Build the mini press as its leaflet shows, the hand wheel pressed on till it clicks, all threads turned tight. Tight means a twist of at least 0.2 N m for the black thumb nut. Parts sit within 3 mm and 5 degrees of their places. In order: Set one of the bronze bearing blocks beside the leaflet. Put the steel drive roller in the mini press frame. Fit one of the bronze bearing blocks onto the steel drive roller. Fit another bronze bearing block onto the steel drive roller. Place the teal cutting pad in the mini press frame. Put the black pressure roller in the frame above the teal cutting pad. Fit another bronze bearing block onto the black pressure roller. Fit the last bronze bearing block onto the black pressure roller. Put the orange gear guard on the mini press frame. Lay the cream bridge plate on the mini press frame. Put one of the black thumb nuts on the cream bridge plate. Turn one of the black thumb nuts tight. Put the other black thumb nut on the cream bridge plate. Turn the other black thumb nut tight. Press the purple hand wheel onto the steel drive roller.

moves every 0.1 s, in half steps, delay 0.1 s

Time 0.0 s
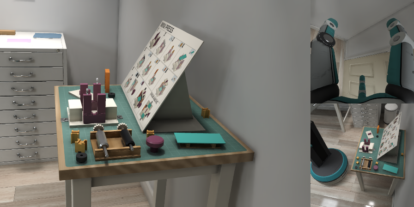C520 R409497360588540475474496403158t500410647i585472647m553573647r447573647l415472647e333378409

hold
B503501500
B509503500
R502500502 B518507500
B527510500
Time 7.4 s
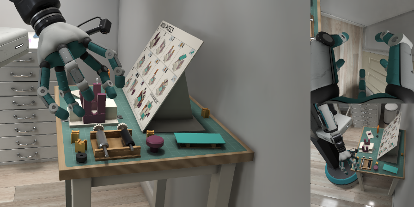C520 R476550398555576466455493411094t500440646i551484646m531543646r469543646l449484646e385426456

R507486536524510513500t500502501m503504501r497504501
R507484540526510511500t500498500
R507484542530508509500
R504482544532508509500
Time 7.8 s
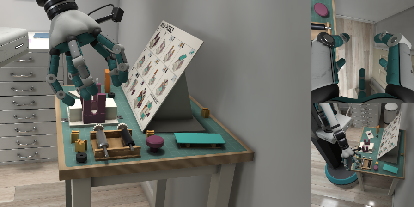C520 R477547407545586478448505415098t500442647i554482647m533546647r467546647l446482647e382426458

R504480544532508507500i501500500l499500500
R503480542534506507500
R501482542536506507500
R501482542538506505500
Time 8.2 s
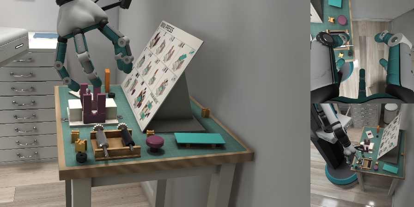C520 R478543417539592497443522421099t500442646i555482647m534546647r466546647l445482647e381426459

R501480542538504503500
R501480540538504503500
R501482540538504503500
R501482538536502501500
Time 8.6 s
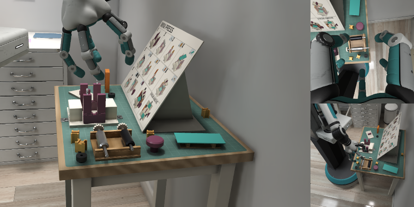C520 R478539427536591522439541432099t500442646i555482647m534546647r466546647l445482647e382426457

R501480536536502501500
R499482534536502501500
R499484532534500499500
R501484528530500499500
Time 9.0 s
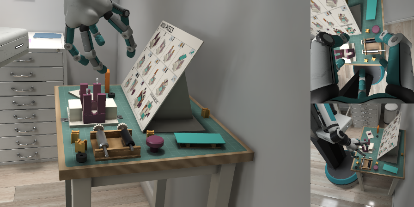C520 R478535436536582544438556446099t500442646i555482647m534546647r466546647l445482647e385426455

R501490516518500499500
hold
R498498500
hold
hold
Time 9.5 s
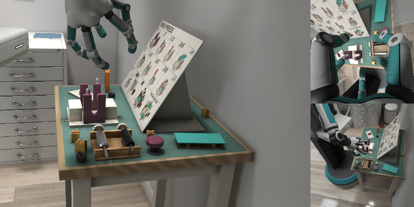C520 R478533438536578550438561450099t500442646i555482647m534546647r466546647l445482647e386426454

hold
hold
R496498498
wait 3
R502486502t500502500i498500500m499499500r501499500l502500500
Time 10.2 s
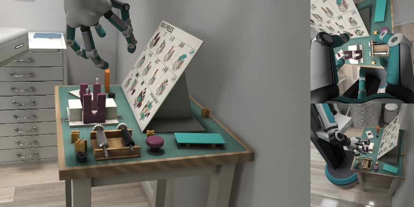C520 R478533438536578550438561450099t500442646i555482647m534546647r466546647l445482647e386426454

R506472508496498500500t500505500i495502500m497496500r503496500l505502500
R515468517492496500500t500509500i492503500m495493500r505493500l508503500
R527470527492494498500t500511500i490503500m494491500r506491500l510503500
R541472535490494498500t500511500i489503500m493490500r507490500l511503500
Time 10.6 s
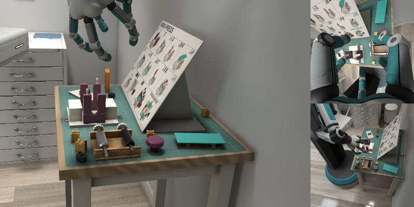C520 R480528441536580548439559447088t500448647i549484647m530542647r469542647l451484647e384426457

R548476544490494498500t500511500i488504500m493490500r507490500l512504500
R554480548490494498500t500511500i488504500m493490500r507490500l512504500
R554484550488492498500t500511500i488504500m493490500r507490500l512504500
R556486552488492498500t500510500i495502500m496495500r504495500l505502500
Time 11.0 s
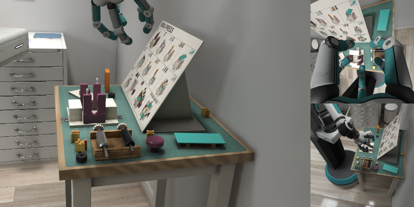C520 R491523451535583543443555439060t500462647i536488647m522531647r477531647l464488647e386426458

R558488552490492498500t500505500i495502499m496495499r504495499l505502499
R556490552490494498500t500501500
R552492548490494496500t500506497i488504495m492489495r508490495l512504495
R548494546490494496500t500501500i499500500m499499500r501499500l501500500
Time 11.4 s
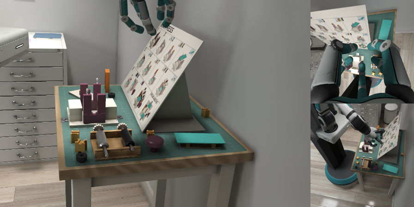C520 R504521462533586538447550431046t500469647i530490646m518525646r482525646l470490646e392427458

R543496540492494498500t500501500i499500500m499499500r501499500l501500500
R537498535492494500500t500507498i491503497m495493497r505492497l509503497
R533500529492494498500t500500501i501499501m502502501r499502501l499499501
R527500525492494498500t500503499i496501499m497496499r503496499l504501499
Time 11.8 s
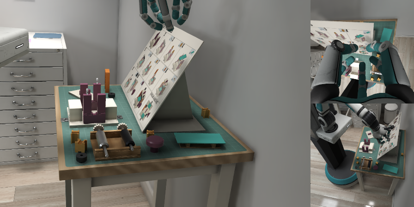C520 R513521471532589533451546426032t500474645i523493644m514519644r486519644l477493644e399428459

R519500519492494498500t500496502i506498503m504506503r496506503l494498503
R510498510t500497501
hold
hold
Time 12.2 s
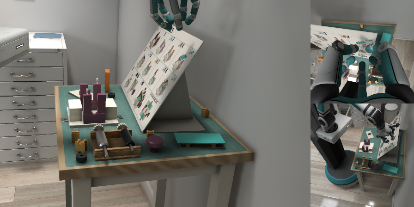C520 R517522475532590530454543422041t500471646i527491646m516523647r484523647l473491646e401429460

hold
hold
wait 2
R496498496
hold
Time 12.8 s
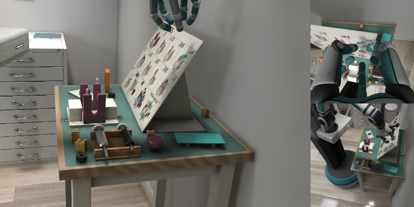C520 R517522475533590530454543422043t500470647i528491647m517524647r483524647l472491647e401429460

hold
hold
R508512486502490502500t500504500i497501500m498496500r502497500l503501500
R517526473506482502500t500507500i493502500m496494500r504494500l507502500
R525534463508476500500t500510500i490503500m494491500r506491500l510503500
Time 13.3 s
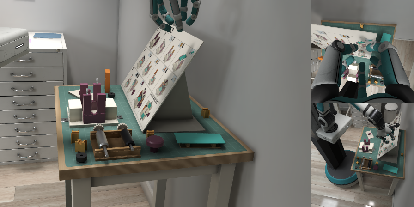C520 R518524473530590533458543420040t500472647i527491647m516523647r484523647l473491647e406431458

R527536461508472500500t500505500i495502500m496495500r503495500l505502500
R527540461508472500500t500505500i495502500m497495500r503495500l505502500
R527540463506472500500t500507497i490503495m493491495r507491495l510503495
R529540467506470502500t500501500i498501500m499498500r502498500l502501500
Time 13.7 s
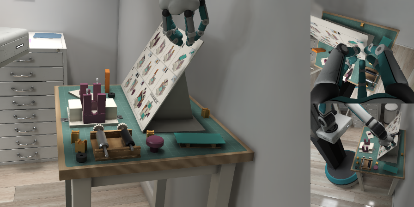C520 R524532465522588543474548416023t500480647i519494647m512516647r488516647l481494647e420437453

R531544469506470502500t500504498i494502497m496495497r504495497l506502497
R533548475506472500500t500498502i503499502m502503502r498503502l497499502
R533546481504470500500t500499501
R534546489502470500500
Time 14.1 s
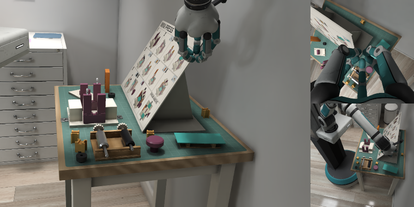C520 R531542460510586550492551414015t500483646i515495645m509512646r491512646l485495645e436449448

R534550495500470500500
R532550503498470500500
R532548511496470498500
R529548521492470498500
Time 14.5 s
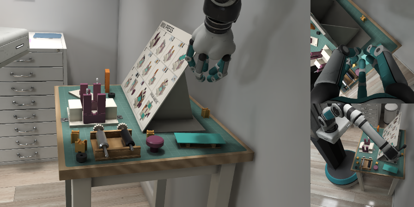C520 R539553460497586551512551415020t500482647i517494646m510514647r490514647l483494646e448464447

R525546527490470496500
R523544535486470496500
R519540539484472493500
R514536547480474491500
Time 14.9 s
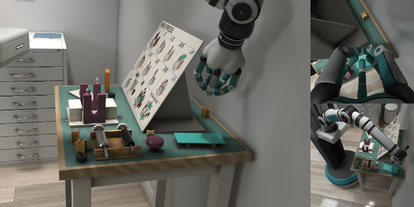C520 R544564466489590541533543416020t500482647i517494646m510514647r490514647l483494646e456475452

R510532550476476489500
R504526556472480487500
R498522558470482487500
R494512556470486487500
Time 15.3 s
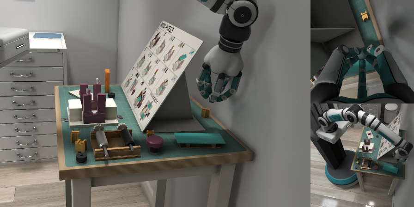C520 R546571477491597522550524417020t500482647i517494646m510514647r490514647l483494646e456474463

R492508552471490485500
R493504540476492487500
R495502528482494491500
R498500514
